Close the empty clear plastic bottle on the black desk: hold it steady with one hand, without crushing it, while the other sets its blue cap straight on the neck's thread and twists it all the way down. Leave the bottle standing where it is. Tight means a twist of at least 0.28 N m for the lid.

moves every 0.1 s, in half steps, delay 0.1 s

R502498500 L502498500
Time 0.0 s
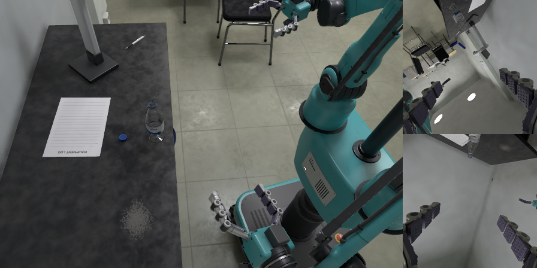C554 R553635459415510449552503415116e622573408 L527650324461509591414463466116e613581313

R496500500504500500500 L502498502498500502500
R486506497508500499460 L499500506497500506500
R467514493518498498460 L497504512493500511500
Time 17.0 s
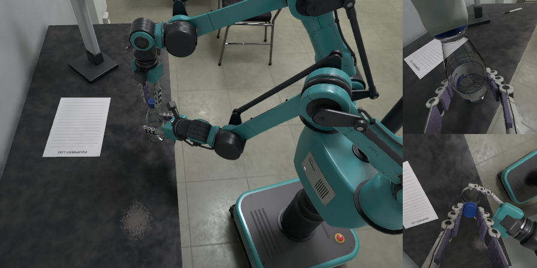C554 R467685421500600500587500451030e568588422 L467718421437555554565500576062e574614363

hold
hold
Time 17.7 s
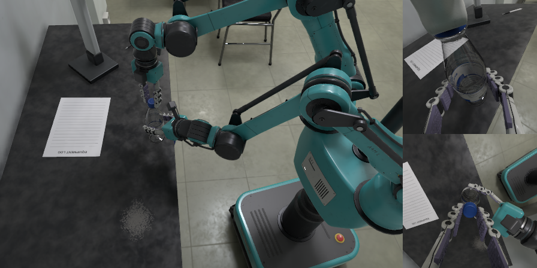C554 R467685421500600500587500450030e567588422 L467718421437555554565500576062e574614363

hold
R504494498 L504496496
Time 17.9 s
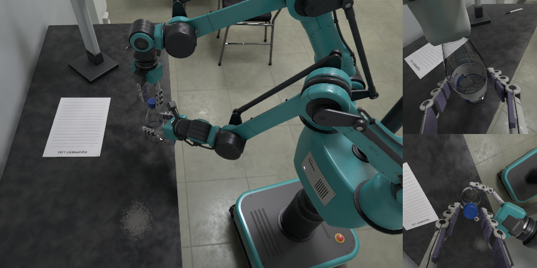C554 R466687421500600500586500449046e567589422 L467718421436555553564500577080e574614363

hold
R504492498500500500524 L507496495500500500524
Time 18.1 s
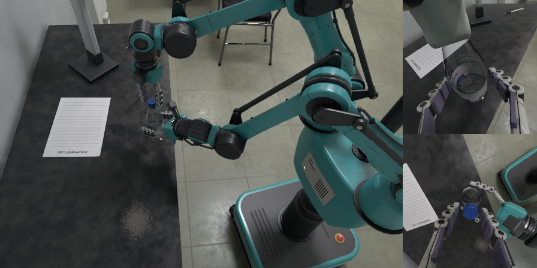C554 R467687421500600500586500449046e567589422 L467718421436555553564500577080e574614363

R502486498 L511492491
R502472498 L524484480
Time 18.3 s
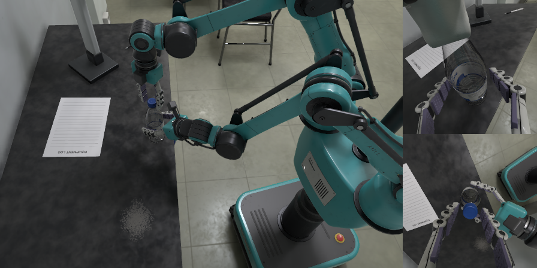C554 R467686421500600500586500449068e567588422 L467718421436555553564500577101e574613363

R502454498 L542474466
R504436498 L559466452
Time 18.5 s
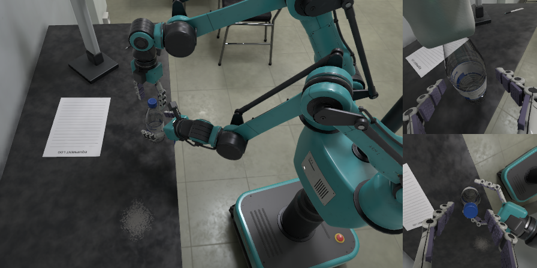C554 R467684421500600500586500449070e568588422 L469717419436555553564500577104e575611362

R504420498 L574460441
R504416498 L581456436
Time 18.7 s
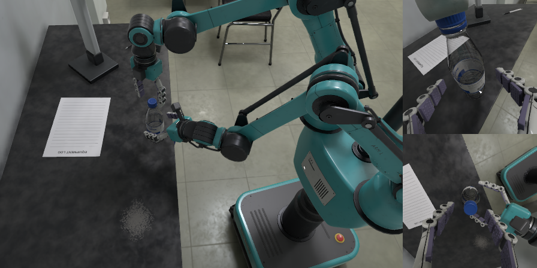C554 R467678421500600500586500449070e570587422 L474714414436555553564500577104e578607360

R502418498 L579458438
R502430498 L568464446
